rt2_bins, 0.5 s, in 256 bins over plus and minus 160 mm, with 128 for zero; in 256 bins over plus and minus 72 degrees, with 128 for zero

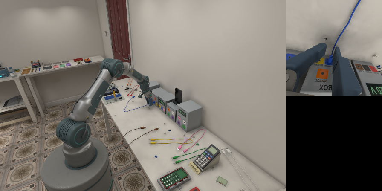R 671 341 38, 25 9 -96, 5 99 11, 24. Base. Camera 50 -740 776, 41 78 -47, 87 -49 -5

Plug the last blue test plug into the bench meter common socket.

0 105 180 156 136 134 129 187 128 128 128
